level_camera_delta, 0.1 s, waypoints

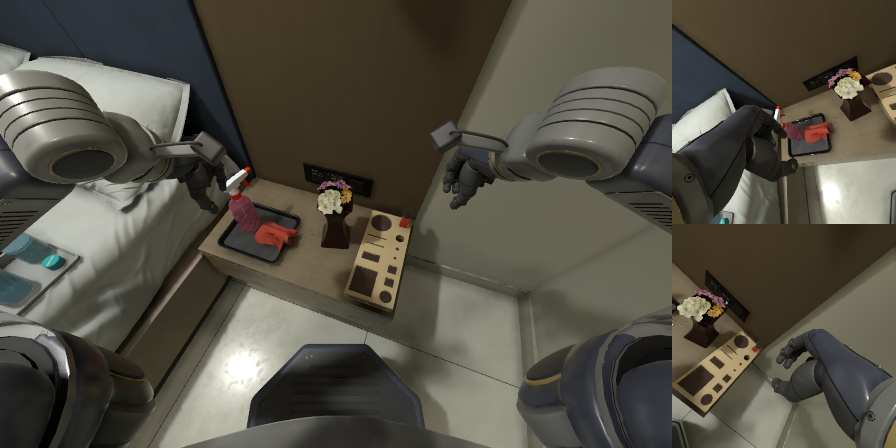R 213 328 298, 0 100 0, 14 0 99, 23, tips 15 28 124, 24 66 125, 7 66 125, -10 40 66, -22 40 59. L -216 329 297, 0 100 0, -2 0 -100, 22, tips 15 -21 125, 15 -73 126, 6 -44 74, -9 -40 66, -21 -39 59. Base. Head 0 54. Camera 758, 0 81 58, 100 0 0

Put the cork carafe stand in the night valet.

R500500500500501500501t500500500i500500500m500500500r500501500l500500500 L499501501500500500500t500500500i500500500m500500500r500500500l500500500 B489602625 E497500
